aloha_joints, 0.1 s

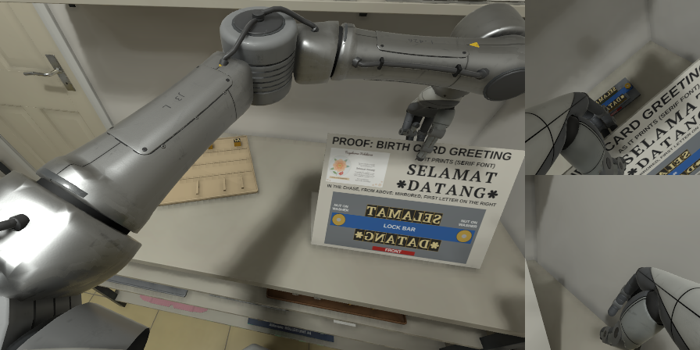R joints 1 33 7 137 1 -98 71, 496 -491 918, 42 4 -91, 48 -86 19, 9, tips 16 33 134, 17 68 135, 7 47 80, -11 43 72. L joints 105 12 -77 73 88 -87 87, 625 -194 1044, -37 -3 -93, -93 -7 37, 34, tips 15 -26 134, 26 -76 135, 7 -76 135, -11 -44 71. Torso joints 670. Base. Head 18 45. Camera 132 22 1371, 67 22 -71, 31 -95 0
[1.828, 0.206, -1.343, 1.273, 1.541, -1.519, 1.511, 0.33, 0.015, -0.026, 0.134, 0.026, -0.076, 0.135, 0.007, -0.076, 0.135, -0.011, -0.044, 0.071, 0.010, 0.581, 0.128, 2.388, 0.009, -1.710, 1.246, 0.09, 0.016, 0.033, 0.134, 0.017, 0.068, 0.135, 0.007, 0.047, 0.080, -0.011, 0.043, 0.072, 0.670, 0.000, 0.000, 0.000, 0.316, 0.785]

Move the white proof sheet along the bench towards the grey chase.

[1.850, 0.198, -1.329, 1.222, 1.552, -1.537, 1.473, 0.33, 0.015, -0.026, 0.134, 0.026, -0.076, 0.135, 0.007, -0.076, 0.135, -0.011, -0.044, 0.071, 0.009, 0.581, 0.128, 2.388, 0.009, -1.710, 1.246, 0.09, 0.015, 0.032, 0.134, 0.016, 0.069, 0.135, 0.007, 0.047, 0.081, -0.011, 0.043, 0.072, 0.670, 0.000, 0.000, 0.000, 0.316, 0.785]
